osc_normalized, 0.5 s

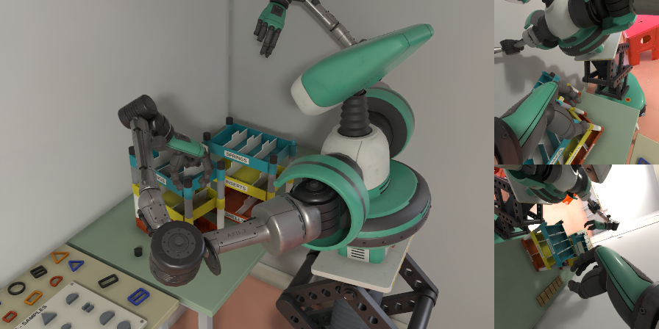R 449 -346 434, 28 17 -95, -37 93 6, 16, tips 15 31 124, 24 63 126, 6 62 126, -10 41 66, -22 39 60. L 367 195 293, -1 0 -100, 64 77 -1, 38, tips 15 -20 124, 24 -73 125, 6 -73 125, -10 -40 66, -21 -39 59. Base. Camera -197 1023 978, 38 -75 -53, -88 -47 3

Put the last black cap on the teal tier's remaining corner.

[0.000, 0.000, 0.000, 0.000, 0.000, 0.000, 0.66, 0.000, 0.000, 0.000, 0.000, 0.000, 0.000, 0.000, 0.000, 0.000, 0.000, 0.000, 0.000, 0.000, 0.000, 0.000, 0.510, 0.203, -0.452, 0.000, 0.000, 0.000, 0.20, 0.000, 0.000, 0.000, 0.000, 0.000, 0.000, 0.000, 0.000, 0.000, 0.000, 0.000, 0.000, 0.000, 0.000, 0.000, 0.000, 0.000, 0.000]
